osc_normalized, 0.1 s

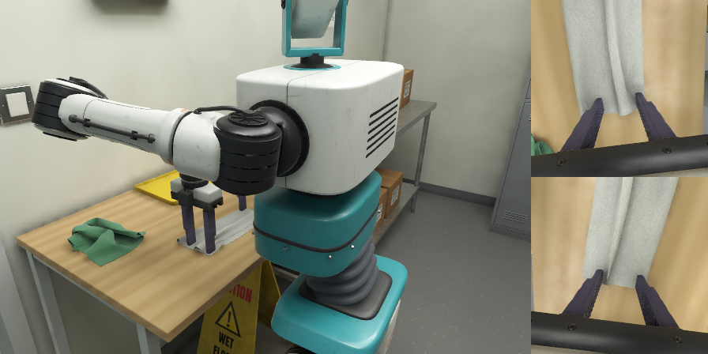R 342 -198 15, -1 0 -100, 100 -5 -1, 57. L 347 26 15, -1 0 -100, -100 5 1, 56. Base. Camera -230 632 536, 49 -78 -38, -85 -53 -1

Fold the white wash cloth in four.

[-0.008, 0.001, -0.001, 0.000, -0.007, 0.000, 0.05, -0.005, -0.001, 0.000, 0.000, 0.000, 0.000, 0.08, 0.000, 0.000, 0.000]
